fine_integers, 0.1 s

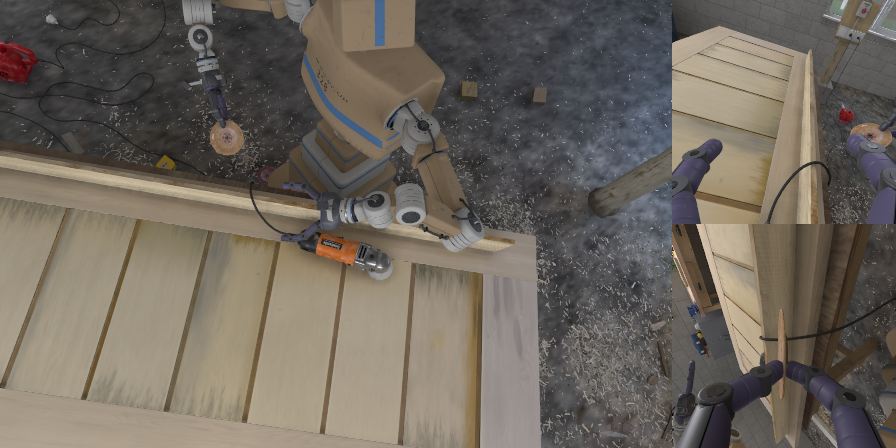R 429 -111 982, 26 78 -56, -47 -41 -78, 0, tips 0 -7 145, 0 7 146. L 469 263 1097, 65 -64 -41, -57 -77 29, 114, tips 0 66 146, 0 -65 147. Camera 747 646 2216, -30 -24 -93, -79 60 10
42922,-11119,98194,-20568,6918,-10,0,0,-666,14506,0,716,14579,46923,26330,109703,21901,-4964,12373,11392,0,6575,14597,0,-6476,14683

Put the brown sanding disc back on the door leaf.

44895,-6499,100508,-20018,5696,-20,0,0,1406,13308,0,-2471,12481,47391,25139,108681,22831,-5746,12206,11410,0,6572,14599,0,-6505,14676
